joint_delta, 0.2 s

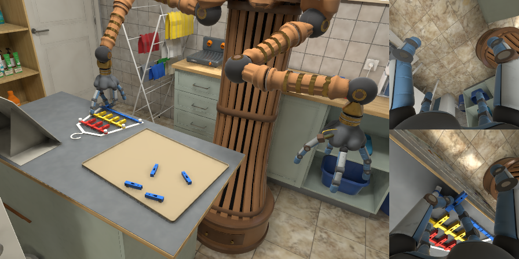R joints 105 104 -135 109 89 -43 -78, 275 -727 34, -1 0 -100, 24 97 0, 8, tips 0 -14 178, 115 0 177, 0 13 178, -116 0 177. L joints -41 71 92 116 -72 -97 16, 580 377 150, 0 0 -100, 0 -100 0, 195, tips 0 110 179, 110 0 179, 0 -110 179, -110 0 179. Torso joints 455. Base. Camera 1440 141 704, -83 -25 -50, -32 94 6

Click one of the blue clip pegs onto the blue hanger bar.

R500494496498488506501492t500514492i500500500m500479487r500500500 B500500500
